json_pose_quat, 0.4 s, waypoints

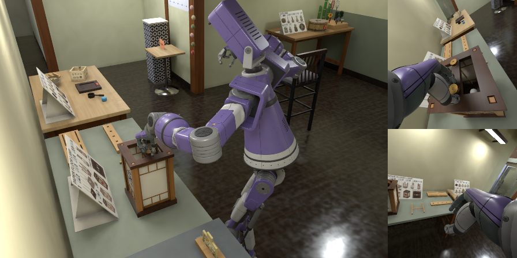R 288 -402 490, 17 38 -91, 95 19 26, 38, tips 15 20 124, 23 73 126, 6 73 125, -10 40 66. L 380 322 311, 0 0 -100, -95 31 0, 32, tips 15 -23 124, 25 -70 126, 6 -70 125, -10 -41 59. Base. Camera -284 1276 1095, 36 -78 -51, -91 -41 -2
{"right": {"position": [0.288, -0.402, 0.490], "rotation": [0.052, -0.599, -0.771, -0.209], "gripper": 0.038, "thumb": [0.015, 0.020, 0.124], "index": [0.023, 0.073, 0.126], "middle": [0.006, 0.073, 0.125], "ring": [-0.010, 0.040, 0.066]}, "left": {"position": [0.380, 0.322, 0.311], "rotation": [0.001, -0.586, 0.810, 0.002], "gripper": 0.032, "thumb": [0.015, -0.023, 0.124], "index": [0.025, -0.070, 0.126], "middle": [0.006, -0.070, 0.125], "ring": [-0.010, -0.041, 0.059]}, "base": [0.000, 0.000, 0.000]}

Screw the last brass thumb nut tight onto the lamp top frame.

{"right": {"thumb": [0.014, 0.020, 0.125]}, "left": {"position": [0.380, 0.322, 0.322], "gripper": 0.038, "thumb": [0.015, -0.020, 0.124], "index": [0.024, -0.074, 0.126], "middle": [0.007, -0.074, 0.125], "ring": [-0.010, -0.040, 0.065]}, "base": [0.000, 0.000, 0.001]}
